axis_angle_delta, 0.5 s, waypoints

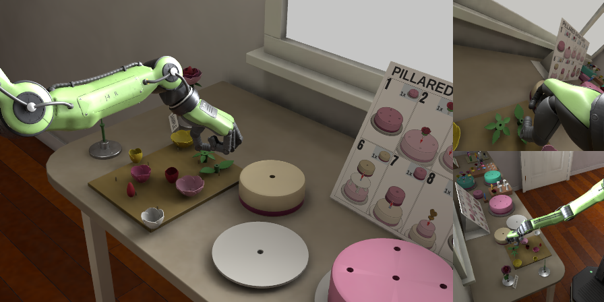R 570 -485 59, 8 4 -100, 48 -88 0, 9, tips 17 30 106, 18 64 108, 6 43 74, -10 40 66. Base. Camera -314 -1122 734, 70 48 -52, 57 -82 0

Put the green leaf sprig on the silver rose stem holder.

position: 0.1 -0.1 -3.9; rotation: -0.08 -0.06 0.99 3.7; gripper: 0.9; thumb: 0.0 0.0 0.0; index: 0.0 0.0 0.1; middle: 0.0 0.0 0.0; ring: 0.0 0.0 0.0
base: 0.0 0.0 0.0
